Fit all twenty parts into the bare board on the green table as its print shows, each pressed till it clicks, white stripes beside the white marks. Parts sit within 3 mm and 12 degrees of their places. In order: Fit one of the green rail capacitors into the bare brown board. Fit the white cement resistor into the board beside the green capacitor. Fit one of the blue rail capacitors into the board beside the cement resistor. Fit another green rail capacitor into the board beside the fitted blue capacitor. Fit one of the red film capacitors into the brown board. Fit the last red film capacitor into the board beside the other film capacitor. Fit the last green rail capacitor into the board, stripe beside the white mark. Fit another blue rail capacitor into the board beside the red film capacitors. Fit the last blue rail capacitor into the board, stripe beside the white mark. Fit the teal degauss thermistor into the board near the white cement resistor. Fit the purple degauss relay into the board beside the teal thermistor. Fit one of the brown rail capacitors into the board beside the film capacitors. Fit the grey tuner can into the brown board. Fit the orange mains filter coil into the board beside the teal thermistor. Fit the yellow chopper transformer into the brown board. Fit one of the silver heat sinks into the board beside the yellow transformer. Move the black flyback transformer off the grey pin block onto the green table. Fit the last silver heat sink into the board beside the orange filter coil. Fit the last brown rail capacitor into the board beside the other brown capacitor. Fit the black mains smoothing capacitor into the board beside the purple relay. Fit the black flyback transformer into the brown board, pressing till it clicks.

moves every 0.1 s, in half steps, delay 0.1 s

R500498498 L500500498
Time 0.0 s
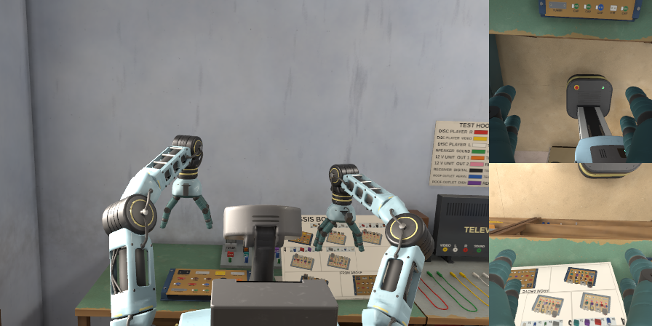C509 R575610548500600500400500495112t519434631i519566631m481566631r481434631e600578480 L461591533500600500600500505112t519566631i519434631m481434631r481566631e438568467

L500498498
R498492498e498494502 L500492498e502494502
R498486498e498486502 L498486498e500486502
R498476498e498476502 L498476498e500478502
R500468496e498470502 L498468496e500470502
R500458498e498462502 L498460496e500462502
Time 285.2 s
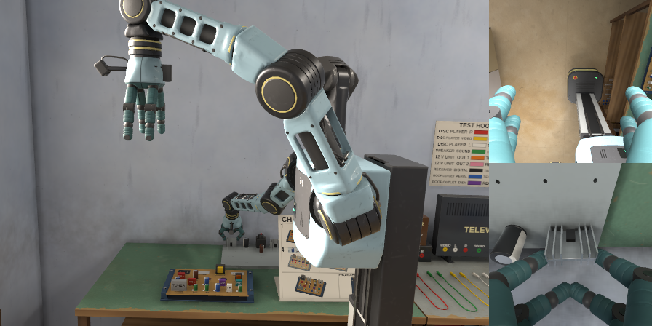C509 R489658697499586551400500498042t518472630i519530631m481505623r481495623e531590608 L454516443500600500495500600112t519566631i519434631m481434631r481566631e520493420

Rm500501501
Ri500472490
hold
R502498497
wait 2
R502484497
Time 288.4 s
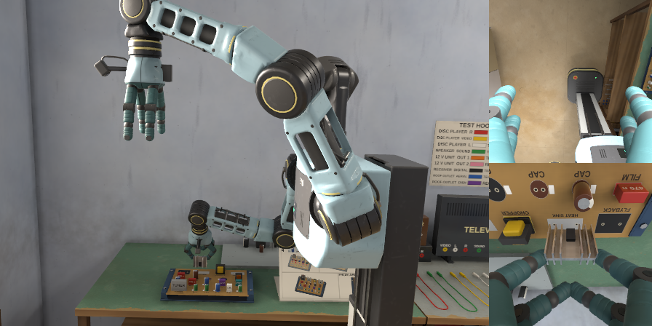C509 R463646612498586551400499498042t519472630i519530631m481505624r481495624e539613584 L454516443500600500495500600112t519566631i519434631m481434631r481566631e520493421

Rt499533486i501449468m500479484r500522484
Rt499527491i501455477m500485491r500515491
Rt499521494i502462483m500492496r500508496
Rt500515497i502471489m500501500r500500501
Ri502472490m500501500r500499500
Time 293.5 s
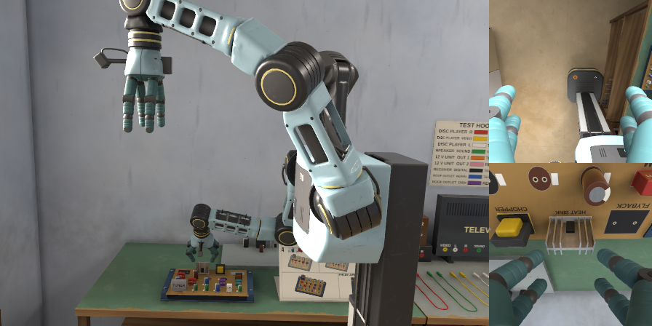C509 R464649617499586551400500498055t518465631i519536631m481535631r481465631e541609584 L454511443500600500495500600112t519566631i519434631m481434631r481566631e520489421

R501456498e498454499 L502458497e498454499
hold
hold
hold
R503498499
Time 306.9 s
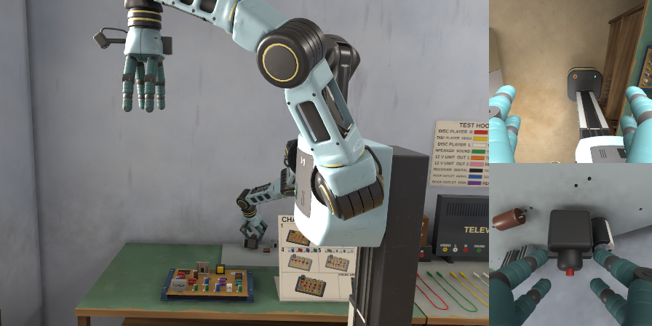C509 R515654693521586547409500541045t519470631i519531631m481530631r481470631e546575611 L454504443500600500495500600112t519566631i519434631m481434631r481566631e520481421

Rt500506499i500492499m500493499r500507499
Rt500507499i500492499m500495499
Rt500507499i500491499m500496499r500504499
Rt500505499i500493499m500499500r500501500
Rt500504500i500494500m500502501r500498501
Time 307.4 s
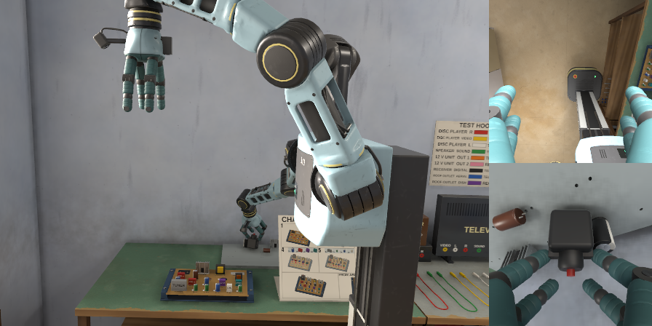C509 R516654693521586547409500541041t519472631i519529631m481521629r481479629e546575611 L454504443500600500495500600112t519566631i519434631m481434631r481566631e520481421

Ri500495499m500503501r500497501
Rt500503500i500496499m500504501r500496501
hold
Rt500502499i500497499m500503500r500497500
R500496496
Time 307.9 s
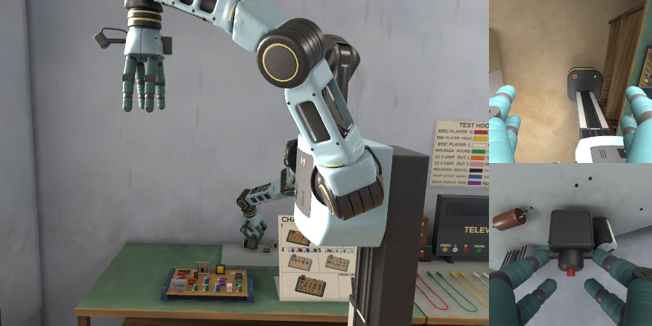C509 R516654693521586547409500541042t519472631i519530631m481524631r481476630e546575611 L454504443500600500495500600112t519566631i519434631m481434631r481566631e520481421

R500496493i500497500
R497496489t500504500i500494500m500498500r500502500
R496496483
R495496481t500505500i500493499m500497500r500503500
R494496480i500494499m500499500r500501500
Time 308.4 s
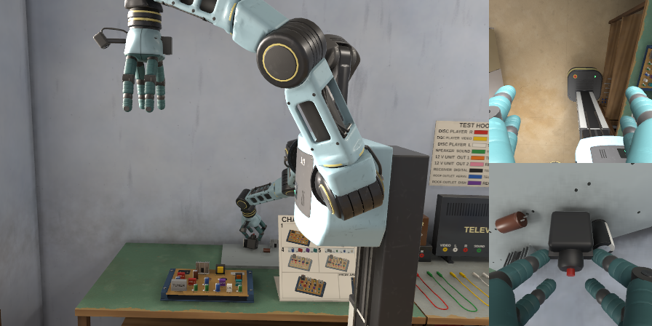C509 R515654691521586547409500541041t518472631i519529631m481524630r481476630e547575611 L454504443500600500495500600112t519566631i519434631m481434631r481566631e520481420

R494498480t500504499
R494500480i500495499
R495500481t500503499i500496499m500502500r500498500
R496500483t500502499
R497502486i500497499m500502500r500498500
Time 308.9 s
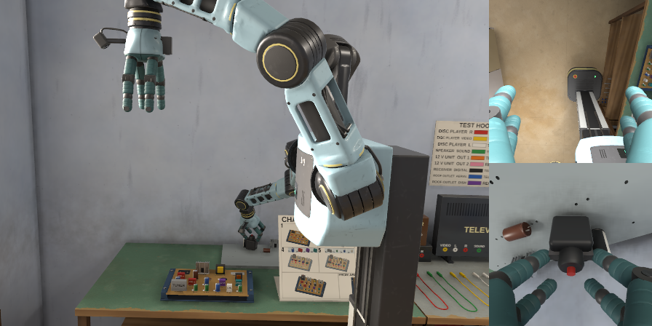C509 R513654688521586547409500541041t518472631i519530631m481524630r481476630e550575611 L454504443500600500495500600112t519566631i519434631m481434631r481566631e520481421

Rt500502500r500498501
Rt500504500i500494499m500498500r500502500
hold
R501500498t500504499i500493499
Ri500494499
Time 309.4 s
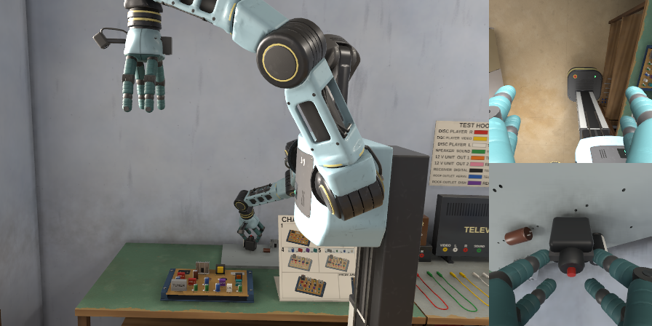C509 R513654686521586547409500541041t518472631i519530631m481524630r481476631e550575611 L454504443500600500495500600112t519566631i519434631m481434631r481566631e520481421

hold
Rt500502500i500496500m500502500r500499500
Rr500498500
R501502498i500497500m500503500r500497500
R501504498
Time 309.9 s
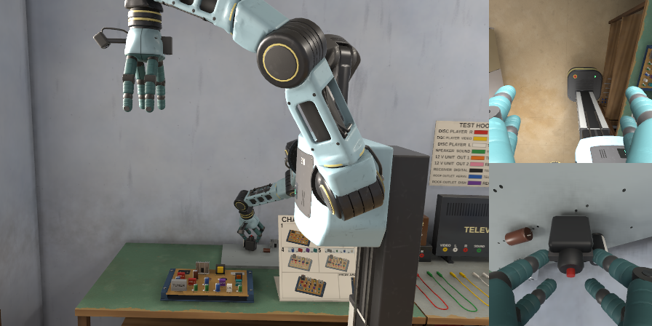C509 R513654686521586547409500541042t518471631i519529631m481524630r481476630e550575611 L454504443500600500495500600112t519566631i519434631m481434631r481566631e520481421

R503506499i500496499m500501500r500499500
R503508499m500499500r500501500
hold
R503506499i500496500
hold
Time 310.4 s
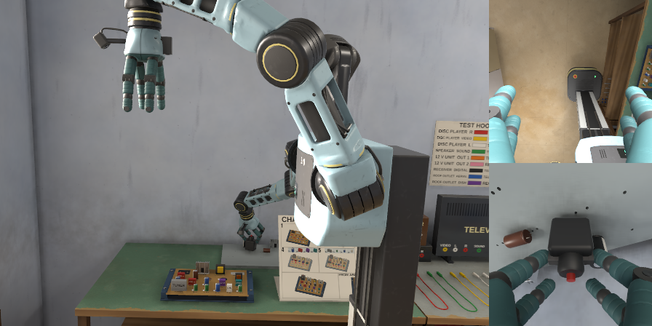C509 R513655686521586547409500541041t518472631i519529631m481525630r481475630e550576611 L454504443500600500495500600112t519566631i519434631m481434631r481566631e520481421

hold
hold
hold
Rt500512497i500482495m500486496r500514496
Rt500525491i500463485m500468486r500532486
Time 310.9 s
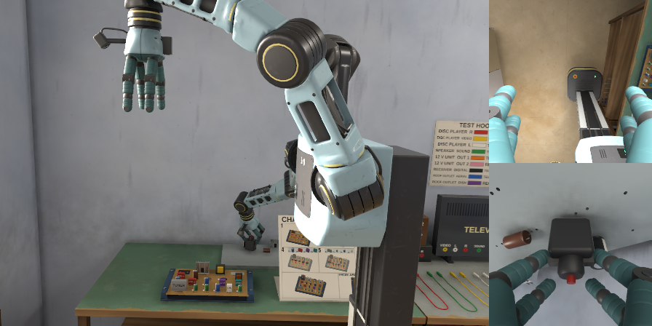C509 R513656686521586547409500541041t518472631i519529631m481524630r481475630e549576611 L454504443500600500495500600112t519566631i519434631m481434631r481566631e520481421

Rt500537482i500448468m500455470r500545470
R501498498t500538480i500447464m500464473r500536473
Rt501539479i500445461m500471477r500529477
Rt501535484i500449469m500476484r500524484
Rt501529489i499456478m500483490r500517490
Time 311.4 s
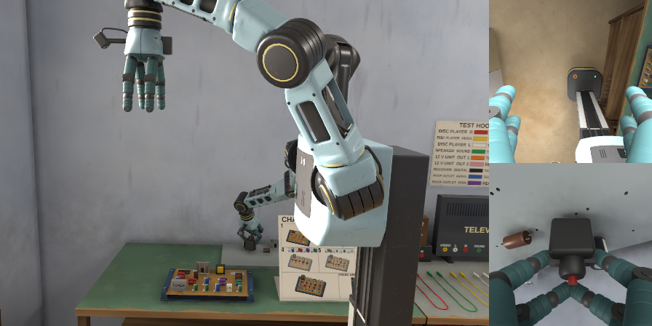C509 R513656686521586547409500541037t519475630i519528631m481505624r481495624e550576611 L454504443500600500495500600112t519566631i519434631m481434631r481566631e520481421

Rt500523492i499463484m500490495r500510495
Rt500520495i499467489m500494498r500506498
hold
R502496497
R502486497
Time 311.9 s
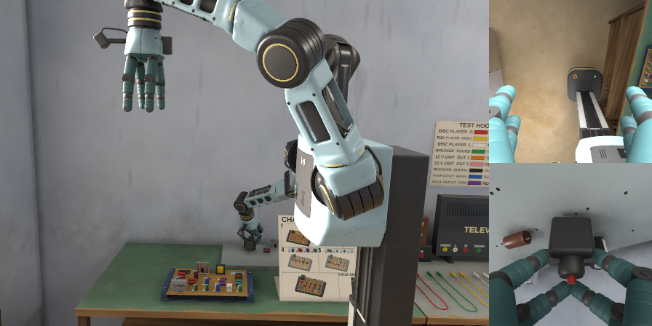C509 R513656686521586547409500541038t519474631i519528631m481506625r481494625e550576611 L454504443500600500495500600112t519566631i519434631m481434631r481566631e520481421

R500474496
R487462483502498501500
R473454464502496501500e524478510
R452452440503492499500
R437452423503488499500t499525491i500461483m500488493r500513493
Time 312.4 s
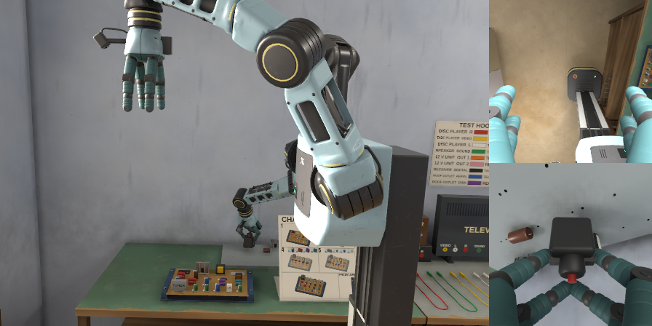C509 R510650683520586548408499540038t519474631i519529632m481506626r481494626e553574612 L454504444500600500495500600112t519566631i519434631m481434631r481566631e520481420

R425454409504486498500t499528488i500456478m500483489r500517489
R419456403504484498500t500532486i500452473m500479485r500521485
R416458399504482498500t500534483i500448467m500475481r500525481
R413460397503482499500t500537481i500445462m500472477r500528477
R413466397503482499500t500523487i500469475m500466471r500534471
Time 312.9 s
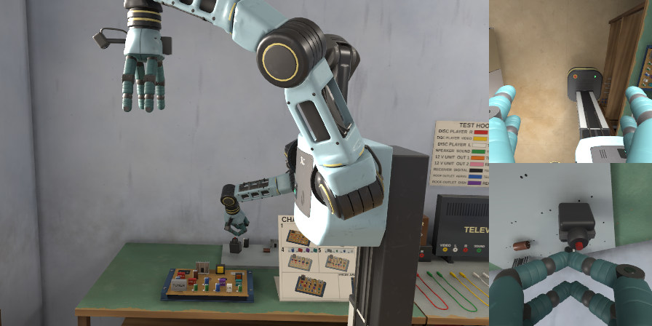C509 R495642665516584552404500530000t519493624i519503623m481505625r481495625e555572612 L454504443500600500495500600112t519566631i519434631m481434631r481566631e520481420

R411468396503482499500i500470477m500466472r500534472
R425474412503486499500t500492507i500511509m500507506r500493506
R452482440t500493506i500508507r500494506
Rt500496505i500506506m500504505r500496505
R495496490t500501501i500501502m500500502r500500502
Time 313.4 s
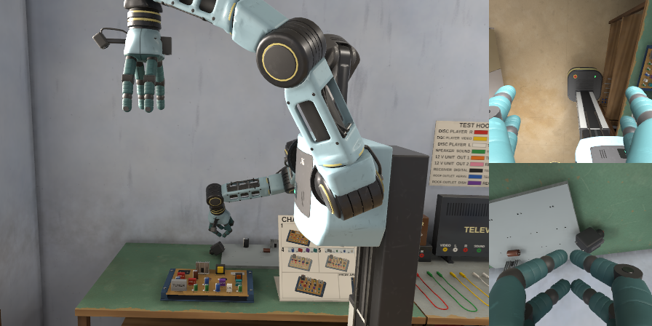C509 R480637648511583555402500520004t519488630i519509629m481509629r481491630e548573613 L453504443500600500495500600112t519566631i519434631m481434631r481566631e520481421

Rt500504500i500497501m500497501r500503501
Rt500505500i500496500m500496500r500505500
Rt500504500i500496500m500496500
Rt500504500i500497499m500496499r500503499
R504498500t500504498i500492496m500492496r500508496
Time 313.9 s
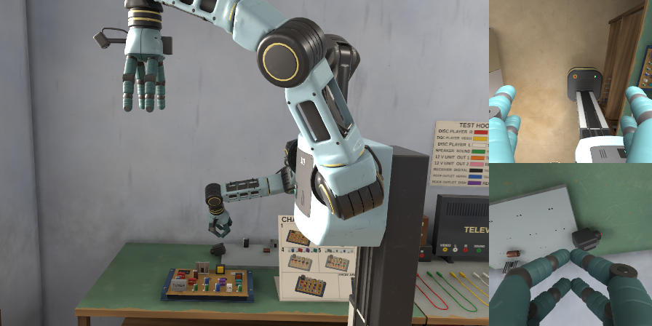C509 R479636648511583555402500520000t519493631i519507631m481507631r481493632e548573613 L454504443500600500495500600112t519566631i519434631m481434631r481566631e520481420

R513496510t500494500i500503499m500503499r500497499
R522496521t500479501i500520501m500520501r500480501
R536500536500498500500t500472500i500529500m500529500r500471500
R551506550500494500500i500526500m500525500r500475500
R566514564497492501500
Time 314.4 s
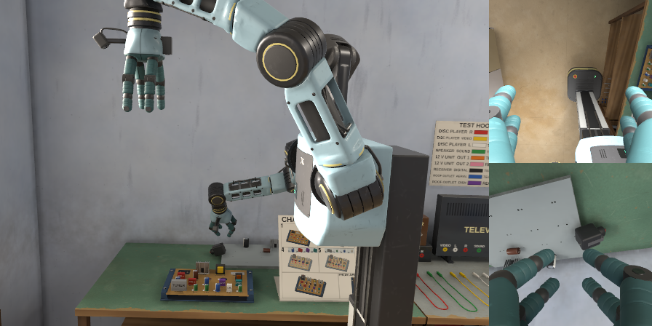C509 R483636652511583555402500519038t519471632i519526632m481526632r481474632e550572613 L454504443500600500495500600112t519566631i519434631m481434631r481566631e520480420

R580520575497490501500i500507500
R593524581497490501500
R602528582500488500500
R609528579500488500500
R613530572500488500500
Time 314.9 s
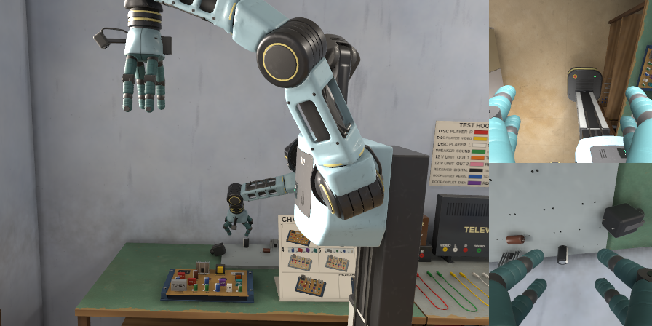C509 R499641667507584554401500512056t519464631i519536631m481536631r481464631e562570612 L454504443500600500495500600112t519566631i519434631m481434631r481566631e520481420

R615530566499488502500e559506473
R618530561498488499500e553520464
R621530556498488499500e548528459
R619528547498488499500e543524461
R611526538500490500500e535524463
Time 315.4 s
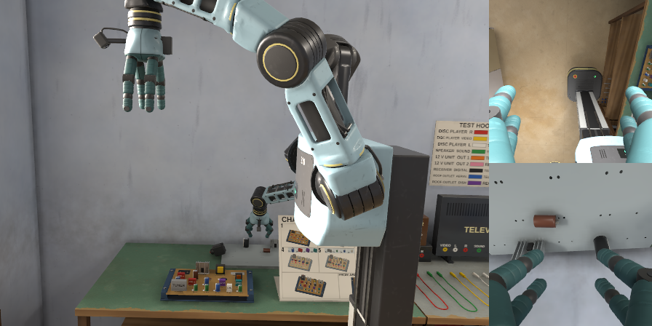C509 R522648681502585552400500504056t519464631i519536631m481536631r481464631e573572606 L454504443500600500495500600112t519566631i519434631m481434631r481566631e520481420

R596520526500492500500e528516470
R577514519500494500500e521510478
R558508512500494500500e515510483
R536504506
hold
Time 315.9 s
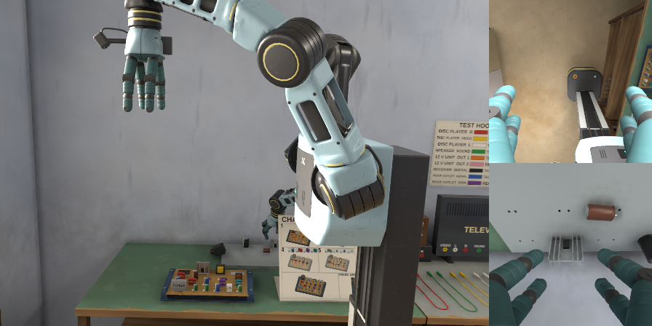C509 R538652687499586551400500498056t519464631i519536631m481536631r481464631e580575601 L454504443500600500495500600112t519566631i519434631m481434631r481566631e519481420

hold
R503498499
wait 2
R501498506
R501500517
R501502533
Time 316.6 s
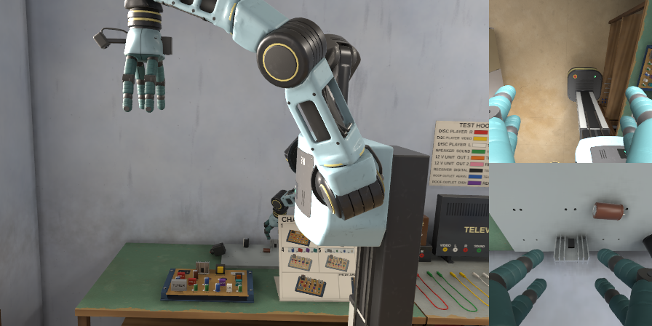C509 R540652687499586552400500497056t519464631i519536631m481536631r481464631e580576600 L454504443500600500495500600112t519566631i519434631m481434631r481566631e519481421

R501506548
R500512549
R502520543
R502526527
R501526514
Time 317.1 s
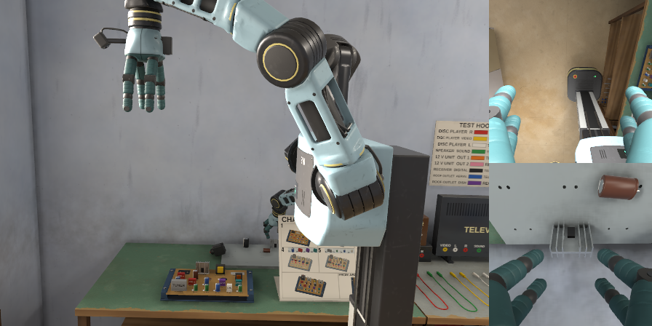C509 R539654696499586551400500497056t519464631i519536631m481536631r481464631e572576605 L454504444500600500495500600112t519566631i519434631m481434631r481566631e519481421

R502518504
hold
hold
Rt500502500i500498500m500498500r500502500
Rt500505500i500495500m500495500r500505500
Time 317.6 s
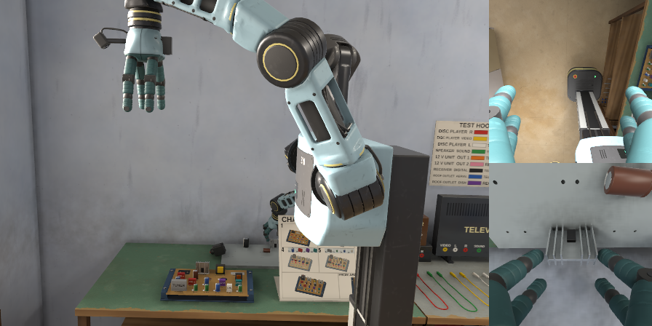C509 R539658698499586552400500497056t519464631i519536631m481536631r481464631e567577606 L454504443500600500495500600112t519566631i519434631m481434631r481566631e520481420

hold
Rt500506499i500490498m500490498r500510498
R501498498t500517496i500473493m500473493r500527493
Rt500531488i500455479m500456479r500544479
Rt500539481i500446466m500454469r500546468
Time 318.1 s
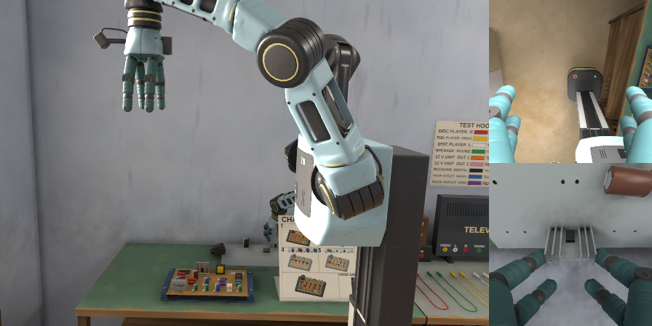C509 R539658698499586552400500497044t519470630i519530631m481517628r481483628e567577606 L454504443500600500495500600112t519566631i519434631m481434631r481566631e519481420

Rt500537482m500470478r500530478
Rt500540480i500443462m500472479r500528479
Rt500540481m500473480r500527480
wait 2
R501486498
R500470496m500472478r500528478
R498450492
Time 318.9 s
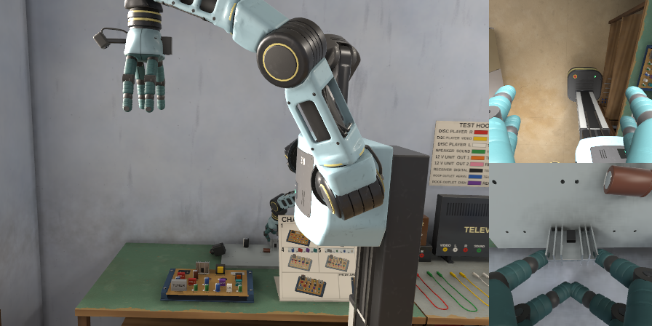C509 R539658698499586552400500497042t519472630i519530631m481505624r481495624e567577606 L454504443500600500495500600112t519566631i519434631m481434631r481566631e519481420

R495434481
R483424459e558486479
R472420436e559504461
R458426411e552526445
R451436397e543532442
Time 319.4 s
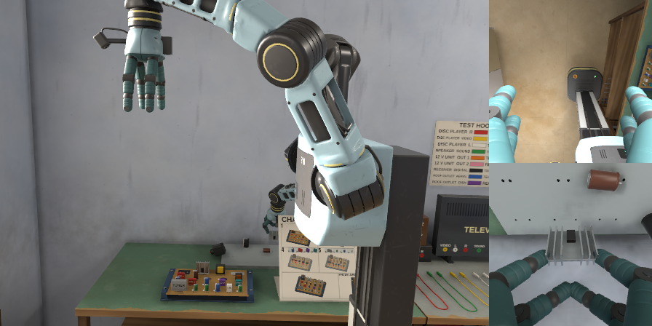C509 R537646693499586551400500497042t519472630i519530631m481505624r481495624e577574603 L454504444500600500495500600112t519566631i519434631m481434631r481566631e519481421

R445450387
R442464380
R440476376
R439484373
R439492373
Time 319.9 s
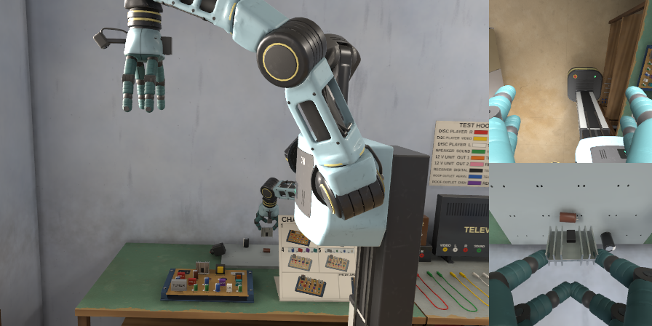C509 R527636673499585552400500497042t519472630i519530631m481505624r481495624e585579593 L454504443500600500495500600112t519566631i519434631m481434631r481566631e519481421

R438498372
R438504372
R438508372
R438512372
R438518372
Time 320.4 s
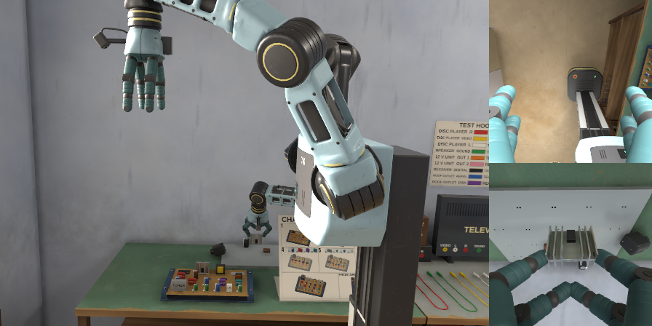C509 R516635648499585552400500498042t519472630i519530631m481505624r481495624e585584587 L454504443500600500495500600112t519566631i519434631m481434631r481566631e519480421

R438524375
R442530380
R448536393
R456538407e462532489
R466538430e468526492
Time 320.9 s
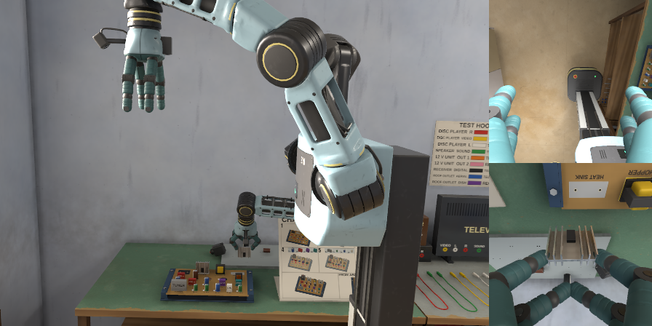C509 R503640621499585552400500498042t519472630i519530631m481505624r481495624e579591583 L454504443500600500495500600112t519566631i519434631m481434631r481566631e520480421

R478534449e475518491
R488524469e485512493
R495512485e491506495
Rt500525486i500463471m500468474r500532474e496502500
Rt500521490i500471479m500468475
